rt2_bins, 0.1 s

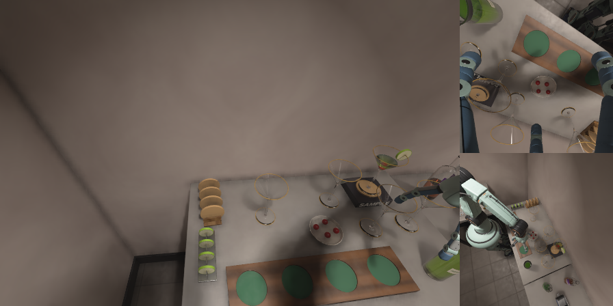R 279 -310 295, 0 0 -100, 0 100 0, 142, tips 0 -82 147, 71 41 147, -71 41 147. Base. Camera 53 204 751, 75 -6 -66, -8 -100 0

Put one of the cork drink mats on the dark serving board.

0 131 136 127 128 128 128 27 128 132 128 125 126 128 131 126 128 128 128 128
